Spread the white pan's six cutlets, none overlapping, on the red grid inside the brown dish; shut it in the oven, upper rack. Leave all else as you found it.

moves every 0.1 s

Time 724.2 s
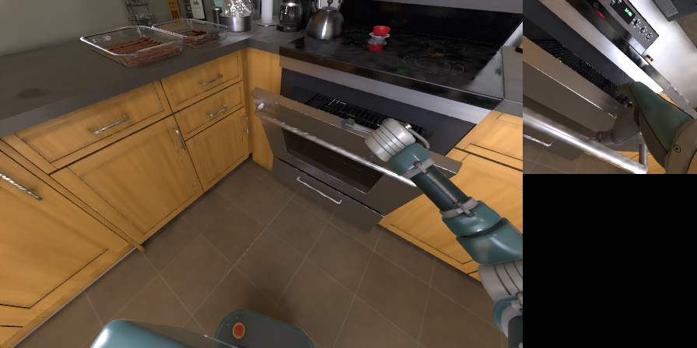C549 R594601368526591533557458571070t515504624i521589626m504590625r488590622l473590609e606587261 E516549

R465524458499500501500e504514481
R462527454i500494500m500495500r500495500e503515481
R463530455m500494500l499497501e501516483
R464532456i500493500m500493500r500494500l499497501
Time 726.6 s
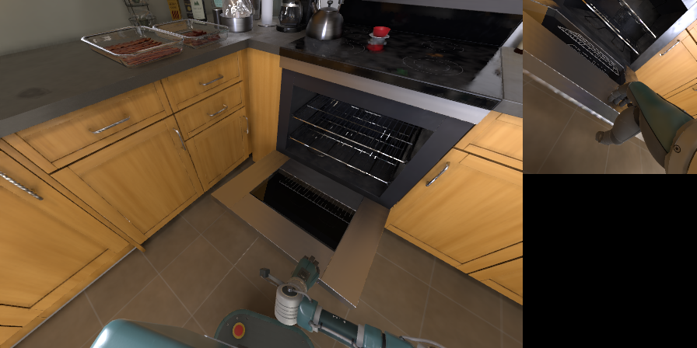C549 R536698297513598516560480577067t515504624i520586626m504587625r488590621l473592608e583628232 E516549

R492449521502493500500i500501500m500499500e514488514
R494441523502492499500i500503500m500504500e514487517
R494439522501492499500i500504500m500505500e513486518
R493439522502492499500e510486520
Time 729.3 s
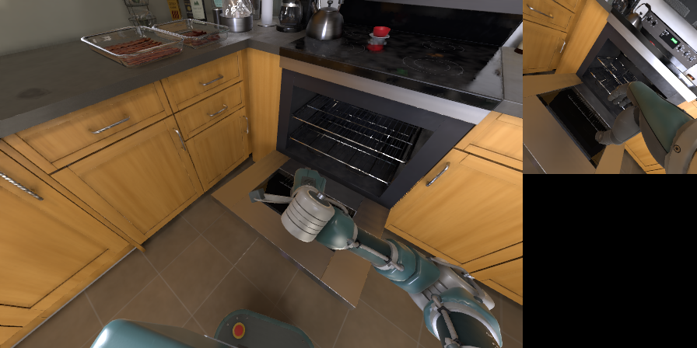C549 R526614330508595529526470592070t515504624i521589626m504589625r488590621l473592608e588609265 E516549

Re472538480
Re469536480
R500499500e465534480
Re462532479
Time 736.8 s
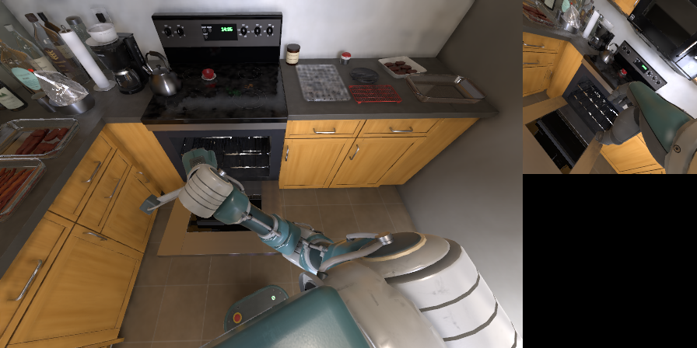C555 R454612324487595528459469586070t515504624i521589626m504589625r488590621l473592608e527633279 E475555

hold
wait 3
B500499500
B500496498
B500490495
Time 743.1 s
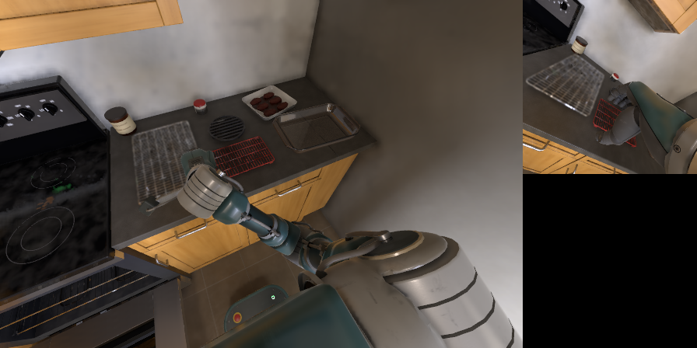C555 R454612323487595528459469586070t515504624i521589626m504589625r488590621l473592608e528633279 E475555

hold
hold
hold
R498500500
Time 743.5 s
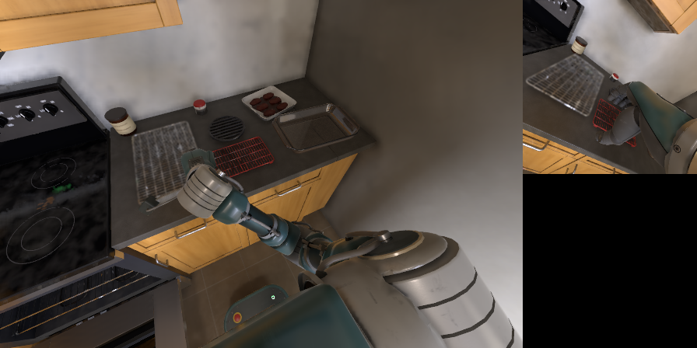C555 R453612324487595528459469586070t515504624i521589626m504589625r488590621l473592608e527633280 E475555

hold
hold
hold
R498502505e505496510
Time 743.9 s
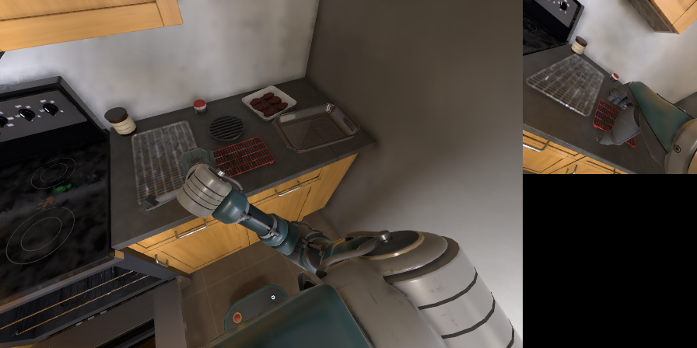C555 R453612324487595528459469586070t515504624i521589626m504589625r488590621l473592608e527633280 E475555

R495505515e512492522
R492510531e517485534
R490515544e514485530
R488518553e507488523
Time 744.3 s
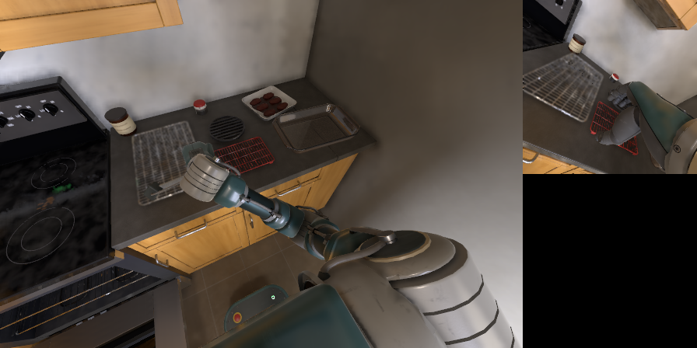C555 R450616336487595528459470586070t515504624i521589626m504589625r488590621l473592608e532628290 E475555

R487518555500500500500e500490517
R486518556e495489517
R487518556
R487519557500500500500
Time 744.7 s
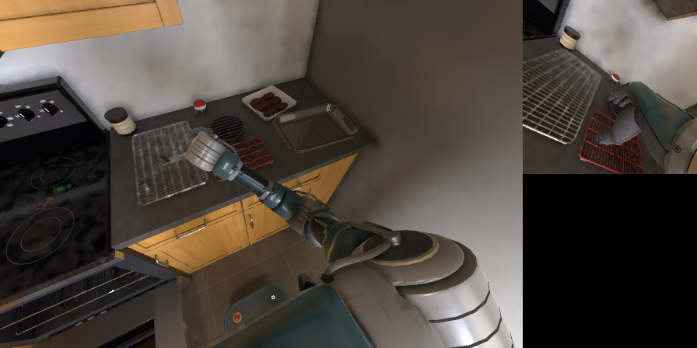C555 R445623359488596527459470586070t515504624i521589626m504589625r488590621l473592608e531624297 E475555

R487519557
R486519557e486480523
R486519556e488474528
R487519554e484473525
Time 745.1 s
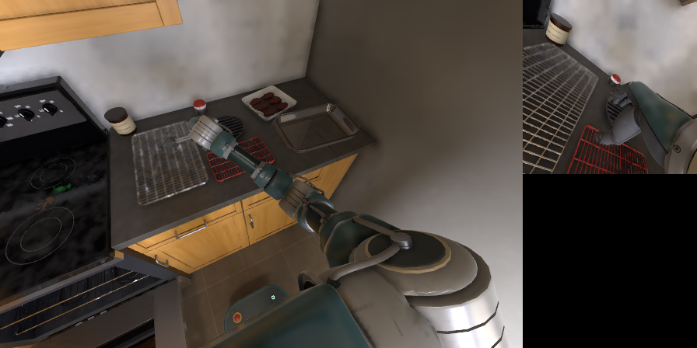C555 R440631383488596526459471587070t515504624i521589626m504589625r488590621l473592608e525615307 E475555

R488521549e478476518
R490525534
R492528521
R494532510
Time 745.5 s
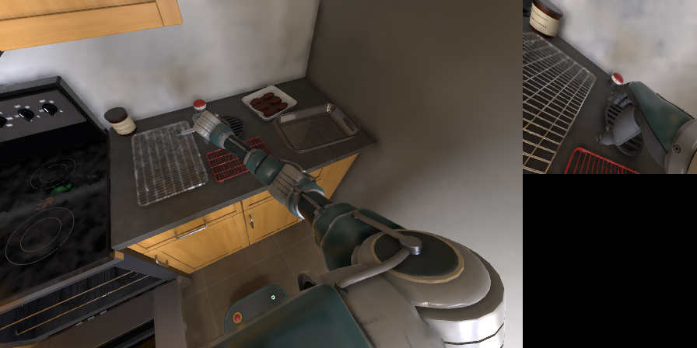C555 R437641398488596526459471587070t515504624i521589626m504589625r488590621l473592608e518608311 E475555

R496532506
R497527502500500500500
R498518500
R499512498
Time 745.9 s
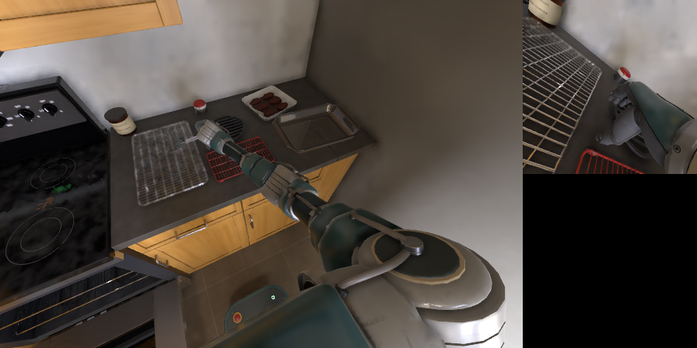C555 R436652401487596526460471587070t515504624i521589626m504589625r488590621l473592608e513608310 E475555

R500510498
hold
hold
hold
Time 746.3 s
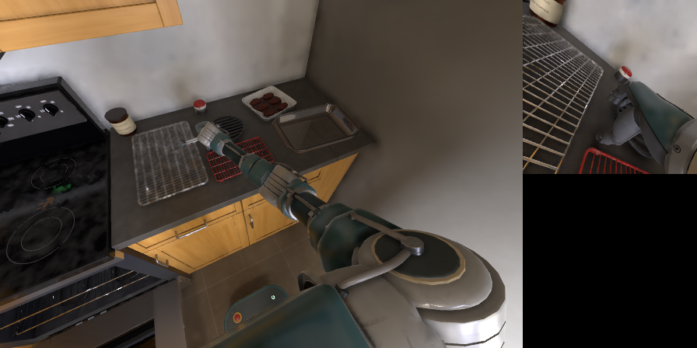C555 R435654401487596526460471587069t515505624i521589626m504589625r488590621l473592608e512608311 E475555

R502503497
R503499493
R505498486502502500500
R507497479502504500500
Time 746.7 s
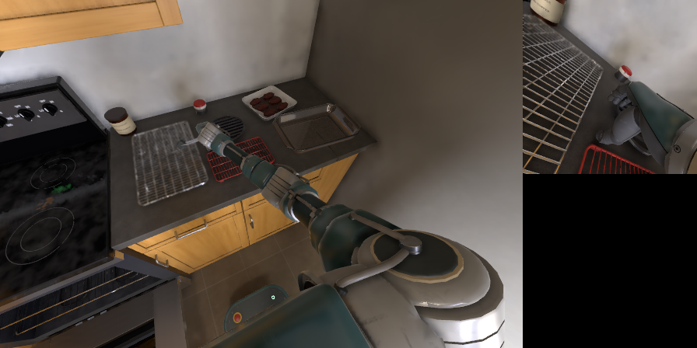C555 R436653398488596526460471587069t515505624i521589626m504589625r488590621l473592608e515610308 E475555

R508497475502505501500t500498500
R508497474502505501500
R509499474502506500500
R509499475502507500500t500499500e511514486
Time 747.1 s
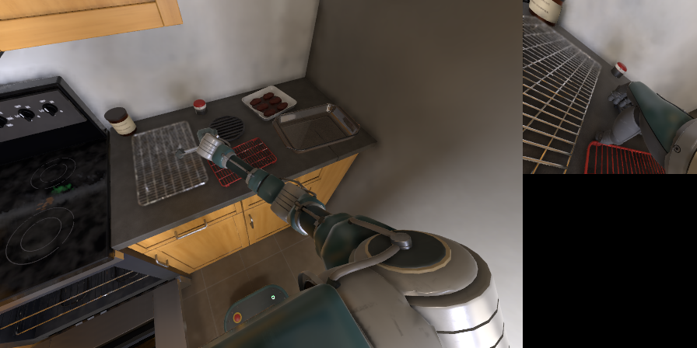C555 R440653389489595530467468589070t515504624i521589626m504589625r488590621l473592608e521618302 E475555

R509499475502507501500
R510498476501506501500
R510498476501506500500e512509489
R511499476502507500500e514506494
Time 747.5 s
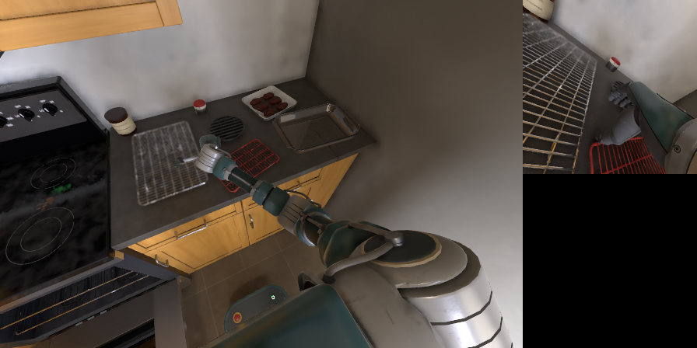C555 R444652381490594532475466591070t515504624i521589626m504589625r488590621l473592608e526624296 E475555

R512500476502507500500e514506493
R512500477501506500500
R511498480501505500500
R509499484501505500500
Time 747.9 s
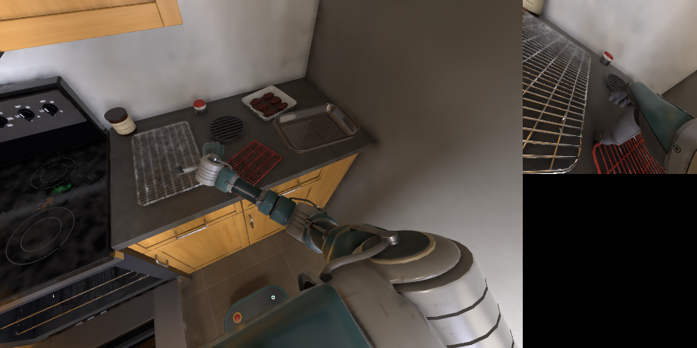C555 R449652372493593535483464592070t515504624i521589626m504589625r488590621l473592608e531627292 E475555

R505499491
R501500496
hold
hold
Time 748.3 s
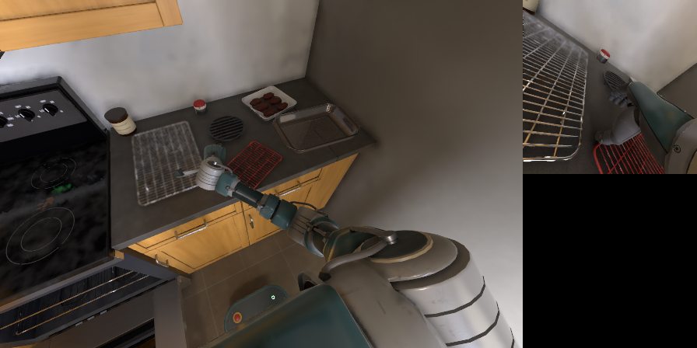C555 R451652369495593536487464592070t515504624i521589626m504589625r488590621l473592608e531628291 E475555

hold
hold
R499499498
R499498498
hold
R500499498
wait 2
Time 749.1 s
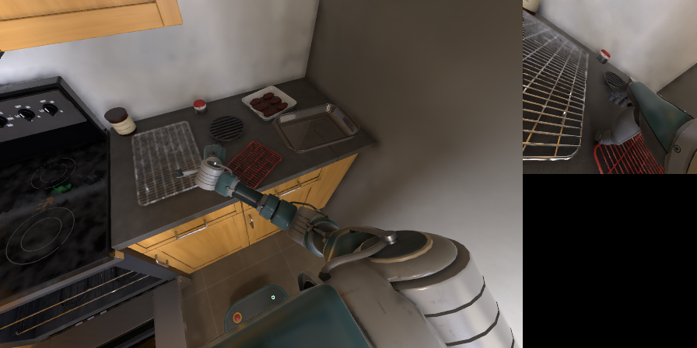C555 R451652369494593536486464592070t515504624i521589626m504589625r488590621l473592608e531628291 E475555

R504499494501501500500
R508499489501502500500
R512499484501503500500
R513498482502504500500
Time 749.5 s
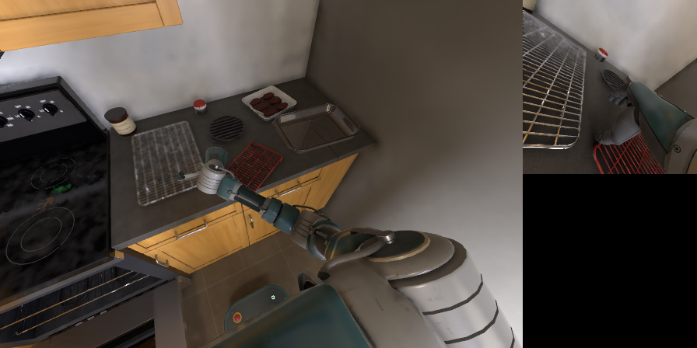C555 R454652366495593537489463592070t515504624i521589626m504589625r488590621l473592608e534629288 E475555

R515498481502504500500
R515499482502503500500
R516499483501503500500e515504491
R516500483501503500500t499500500e515503492
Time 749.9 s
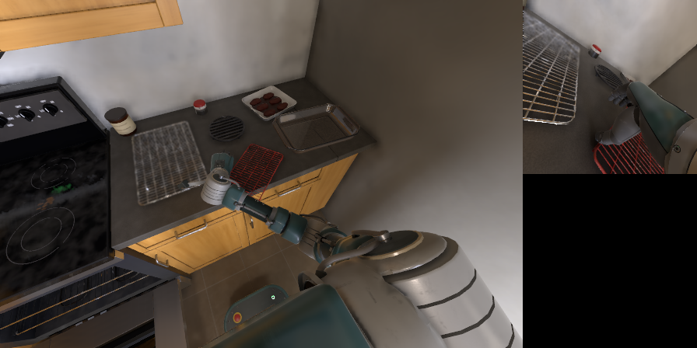C555 R459651360497592539493460592070t516504624i521589626m504589625r488590621l473592608e539632283 E475555

R516499483501503500500
R516499484502503500500
R515499486502503500500
R513499488501503500500
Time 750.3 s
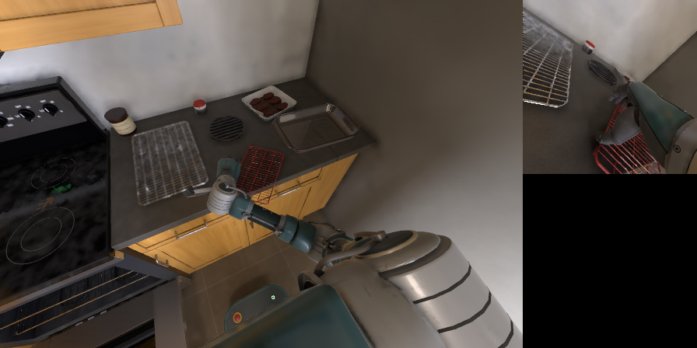C555 R467651353498591542497458591070t515504625i521589626m504589625r488590621l473592608e545633278 E475555

R511499490501503499500
R509499490t500502500m500497500r500497500l500496501
R504494491503502500500t500504500i500494500m500495500r500495500l500494501
R500489490506503500500t500504500i500492500m500495500r500495500l500494501
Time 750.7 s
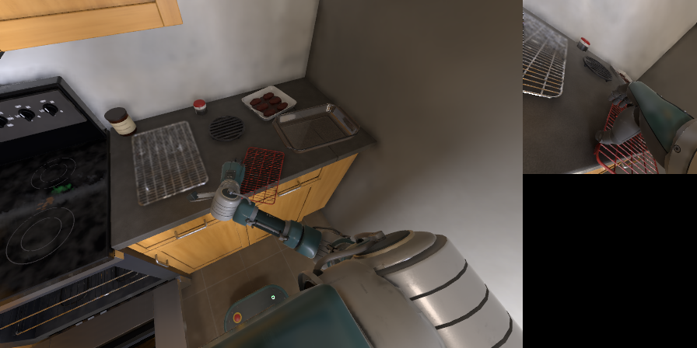C555 R470650350500590543500457590066t515506625i521588626m504587625r488587621l473588609e547634275 E475555

R497483487509505499500t500504500i500498500m500495500r500495500
R498482481512507499500t500504500i500497500
R504487472515508498500t500504500e500504485
R512496464518509498500t500508499i500495499m500498499e508504480
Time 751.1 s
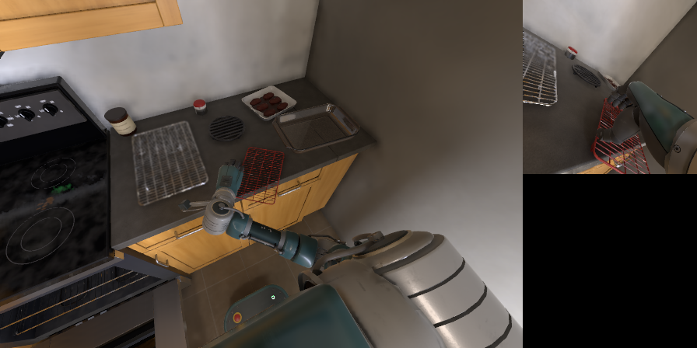C555 R471644343506582557507443582056t515511625i521582626m504582625r488582621l473585610e546636271 E475555

R517501460519509497500t500501500i500499500m500499500e511504477
R517503459519509497500e510504476
R517506462520508496500
R516510467521507496500t500499500
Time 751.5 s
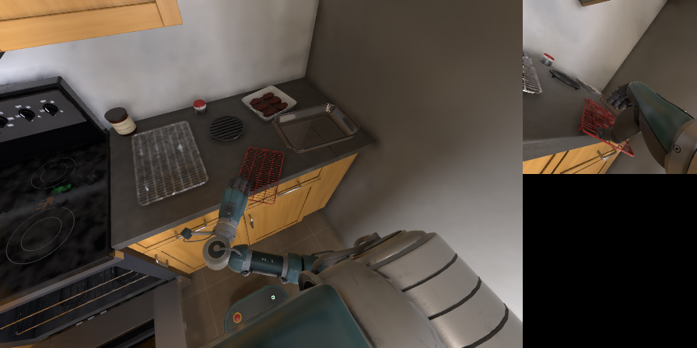C555 R478644328517563576513423562054t515512624i521581626m504581625r488582621l473585610e549637262 E475555

R516517475523504495500
R515522483524501494500e506500484
R515525489524500494500e501501479
R513523491521500494500e494502478
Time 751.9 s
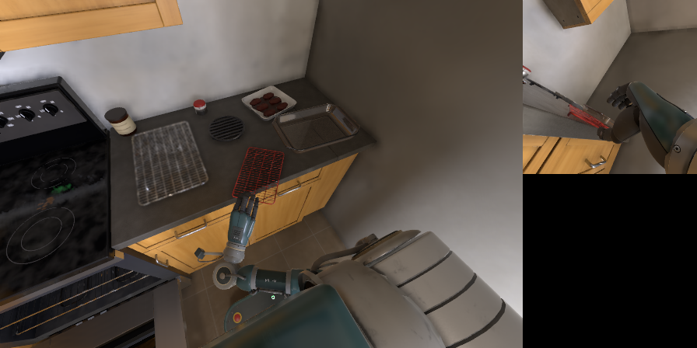C555 R485651321523534591509406533054t515512624i521581626m504581625r488582621l473585610e552637255 E475555

R509517493516500496500e493502486
R505511495510500497500e494502492
R502505498
R501502499
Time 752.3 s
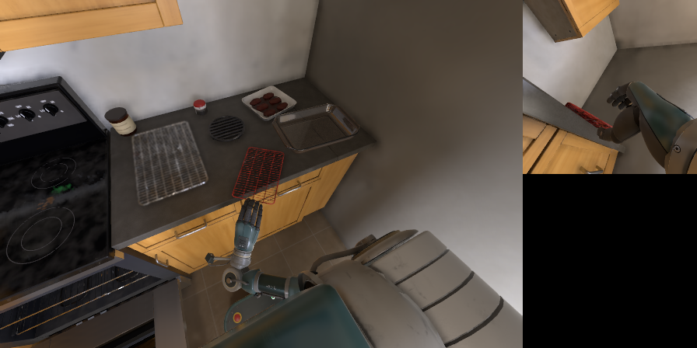C555 R488655320524517596504401517054t515512624i521581626m504581625r488582621l473585610e549638251 E475555

R500500499500500500500
hold
R499500500
R501502505500499500500
R503504511500498500500
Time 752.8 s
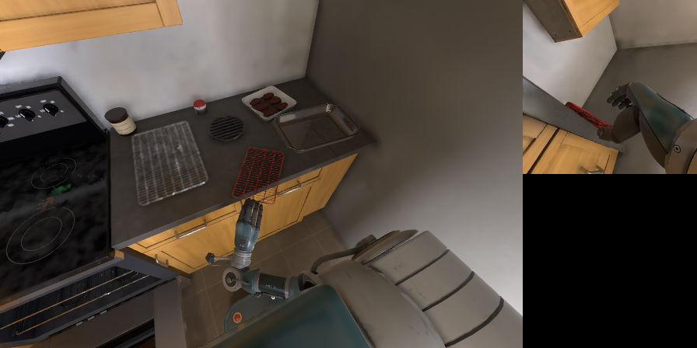C555 R488656321523517596504402517054t515512624i521581626m504581625r488582621l473585610e550638251 E475555

R505504516500498500500
R505503518500498500500
R504501519
R504500518
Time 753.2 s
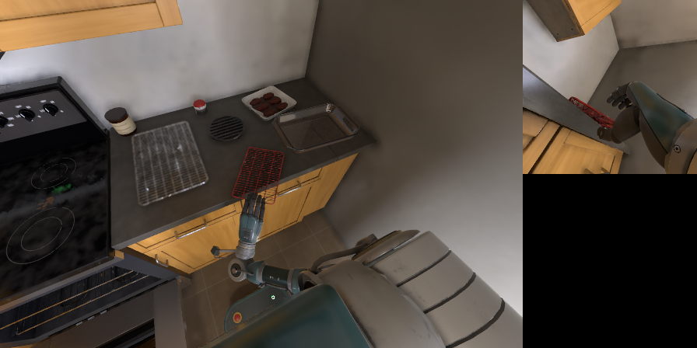C555 R490657328521517596504402517054t515512624i521581626m504581625r488582621l473585610e551637255 E475555

R503500515
R502500512
R501500507
hold
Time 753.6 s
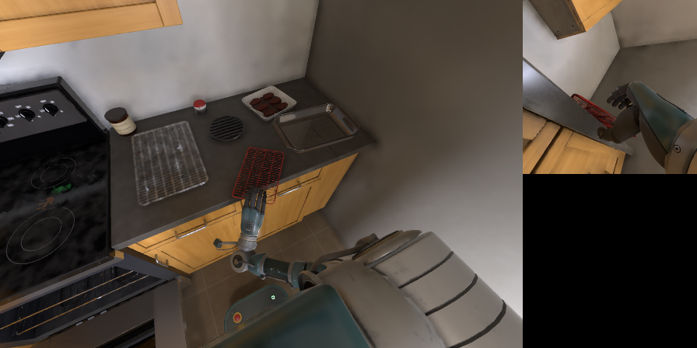C555 R491657333521517596504402517054t515512624i521581626m504581625r488582621l473585610e551637258 E475555

hold
Rt500503500i500497500m500497500r500497500l500499500
Rt500505500i500495500m500495500r500495500l500497500
Rm500495500r500495500
Rt500504500i500494500m500495500r500495500l499497500
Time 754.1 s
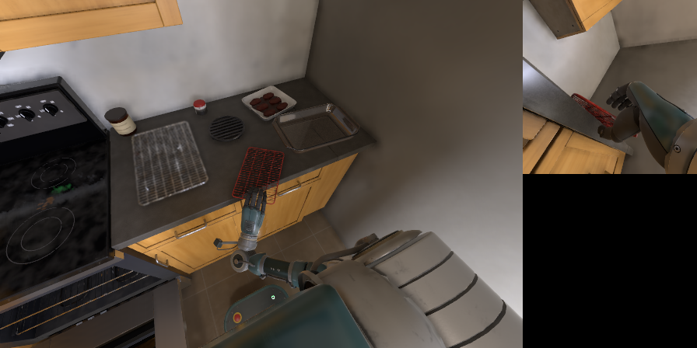C555 R492657333521517596504402517046t515516624i521577626m504577625r488578621l473582610e551637258 E475555

Rt500504500i500493500m500495500r500495500l499497500
Rt500504500i500493500m500495500r500495500
Rt500504500i500493500m500495500r500495500l500497499
Rt499504500i500493500m500495500r500495500l500497500
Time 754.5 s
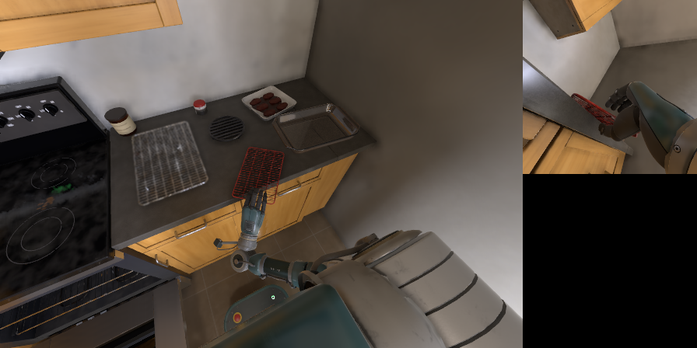C555 R492657333521517596504402517034t516520624i521569626m504570625r488572621l472578609e551637258 E475555

Rt499504500i500493500m500495500r500495500l500496500
Rt500504500i500493500m500495500r500495500l500495500
Rt500505500i500493500m500495500r500495500
Rt500505500i500493499m500495500r500495500l500495500
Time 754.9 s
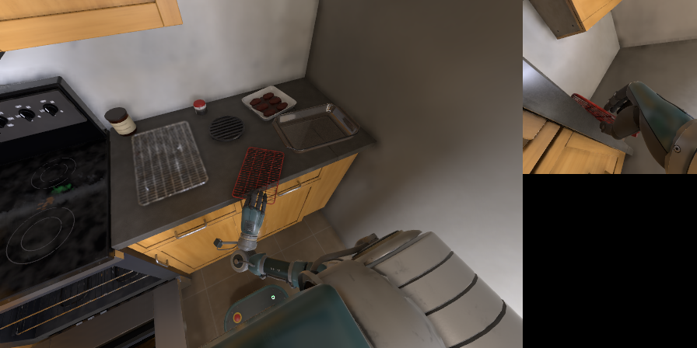C555 R492657333521517596504402517022t515525625i521560626m504564625r488565622l473573609e551637258 E475555

Rt500505500i500492499m500495500r500495500l500495500
Rt500505500i500493500m500495500r500495500l500495500
Rt500505500m500495500r500495500l500495500
Rt500505500m500495500r500495500l500495500
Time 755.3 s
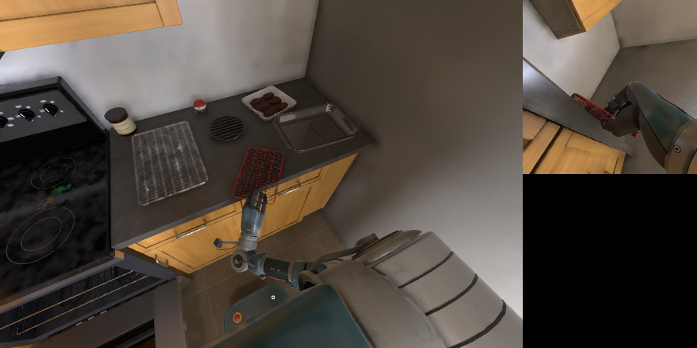C555 R492657333521517596504402517009t515531625i521552626m504558626r488559622l473567609e551637258 E475555

Rt500505500m500494500r500495500l500495500
Rt500505500m500494500r500495500l500495500
Rt500502500i500496499m500499500r500494500l500494500
Rt501515495i499488496m500498498r500492500l500490500
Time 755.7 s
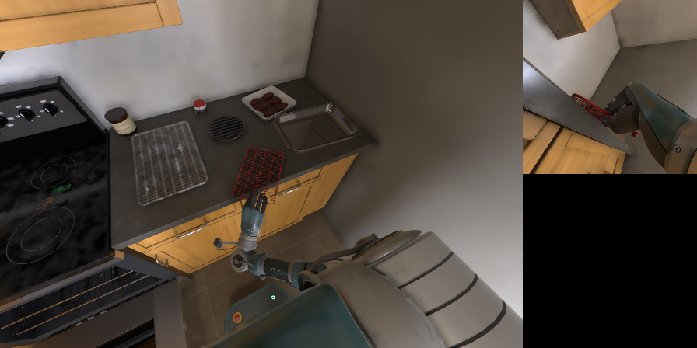C555 R492657333521517596504402517002t515535625i521552626m504552626r488553622l472560609e551637258 E475555

Rt503529486i498481491m500494495r500494500l500489500
Rt505538478i498476488m500491494r501494497
Rt505538479r502492496
Rm501493497
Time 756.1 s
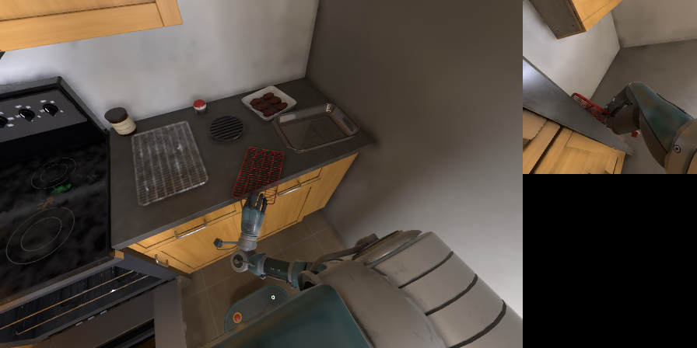C555 R492657333521517596504402517000t515537624i521550625m504550623r487550622l472550609e551637258 E475555

Ri497476488r501493497
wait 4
Rm500494497r502492496
hold
hold
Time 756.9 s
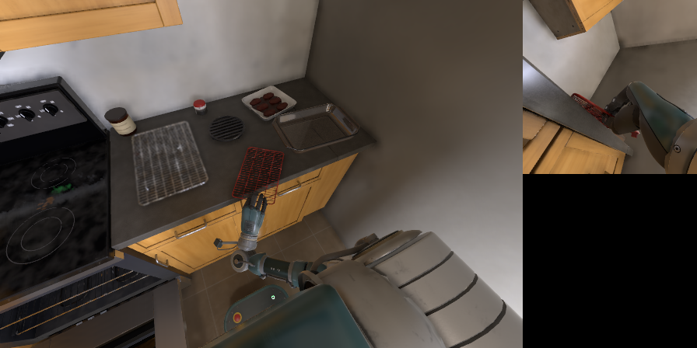C555 R492657333521517596504401517000t515536624i521549625m505550624r487549622l473549609e551637258 E475555

R500492499498500500500
R500485500496500501500
R500477500495500502500
R500473500494500502500
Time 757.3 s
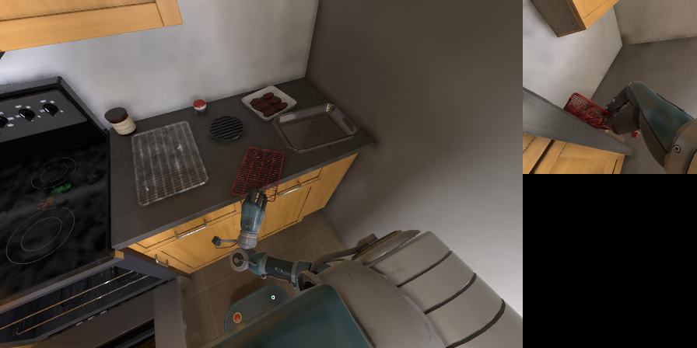C555 R492651334521523595505403522000t515536624i521549625m505550624r487549622l473549609e554636257 E475555

R500469501493500502500
R500468502491500502500
R501465504491500502500
R502464506490500502500
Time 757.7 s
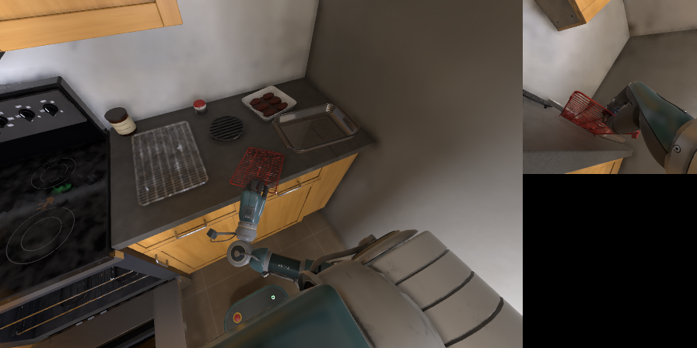C555 R492640335520534592507406533000t515537624i521549625m505550624r487549622l473549609e560635256 E475555

R502464508490500502500
R502464510490500502500
R502464512490500502500
R502466512490500503500
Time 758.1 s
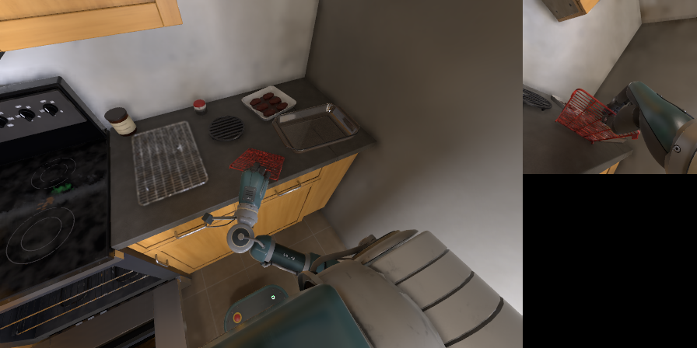C555 R493624340518550585510413549000t516537624i521550626m505550624r487548622l473549609e560635257 E475555

R502472510492500502500e493501510
R501479507495500501500e495500510
R501488504
R500495500i497474486m500495497r502493496
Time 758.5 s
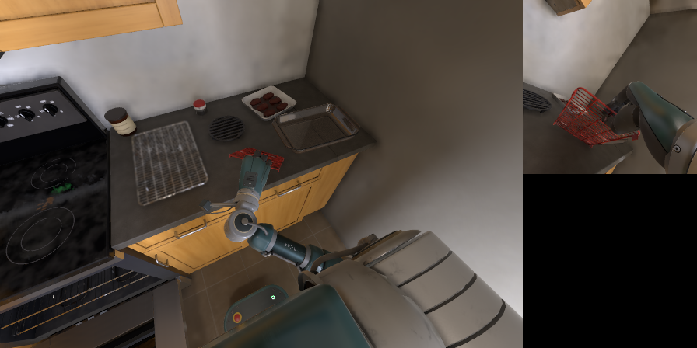C555 R493618343517556581511417555000t516538624i521550626m505550624r488548622l473549609e558635260 E475555

hold
hold
R500494501499500500500
R500487503498500501500
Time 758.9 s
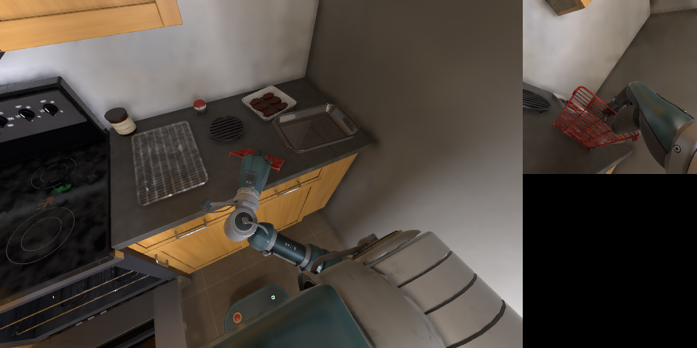C555 R494617343517556581511417555000t516538623i521551626m505550624r489548621l473549609e557635260 E475555

R501478506497500501500
R502472508496501501500
R502467509496503501500
R501464509497504501500t503535481m500495498r500494496e473501522
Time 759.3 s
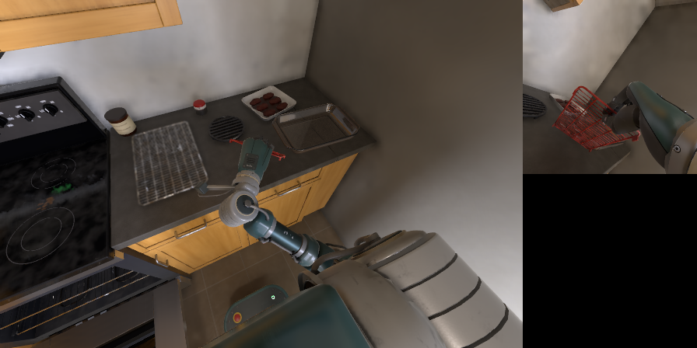C555 R494607346518561577514421559000t516538623i521551626m505550624r489548621l473549609e551636265 E475555

R501463508498505501500e470498525
R501464508498506500500e468496526
R500471506499505500500e475495524
R500480503499504500500e486494521
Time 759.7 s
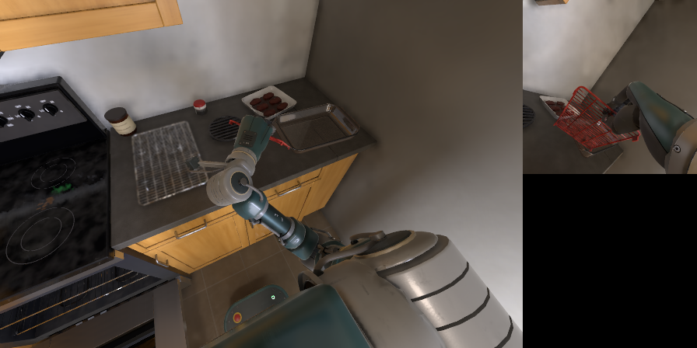C555 R495592350523564573519423561000t516538623i521551626m504550624r487547621l473549609e539635275 E475555

R500490500e496496513
hold
hold
hold
